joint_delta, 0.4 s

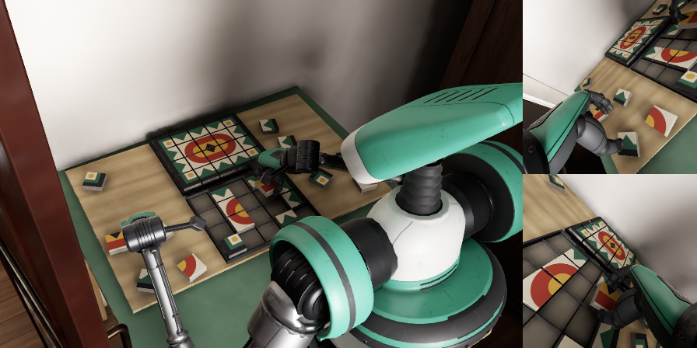R joints 52 18 -59 116 10 -100 55, 480 16 68, 6 -6 -100, 99 12 5, 45, tips 15 16 124, 24 76 125, 7 76 125, -10 43 56, -22 42 51. L joints -2 36 33 132 56 -91 -7, 409 365 103, 1 -1 -100, -97 24 -1, 58, tips 15 -10 124, 24 -83 125, 6 -83 126, -10 -40 66, -21 -39 60. Torso joints 184. Base. Camera -258 570 1070, 56 -40 -72, -52 -85 7

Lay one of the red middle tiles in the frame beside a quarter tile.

R500398424480424397600485t501520496i499490498m500489497r500499500l500500500 L513506513491428486602501t500500500i500500500m500500500r500500499l500500500 T499 B500500500
